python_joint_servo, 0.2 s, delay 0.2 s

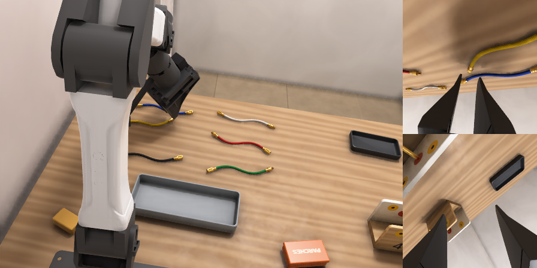R joints -15 -25 130 43 76 19, 316 -313 118, 56 10 -82, 39 84 37, 75. L joints -2 15 111 31 69 -40, 449 278 29, 39 -35 -85, 67 74 0, 25. Camera -189 172 585, 72 3 -69, 13 -99 9
right.servo_j([-0.268, -0.433, 2.262, 0.759, 1.325, 0.330])
right.gripper.move(0.075)
left.servo_j([-0.035, 0.259, 1.936, 0.534, 1.199, -0.693])
left.gripper.move(0.025)

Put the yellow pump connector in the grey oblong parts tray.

left.servo_j([-0.032, 0.289, 1.963, 0.489, 1.199, -0.704])
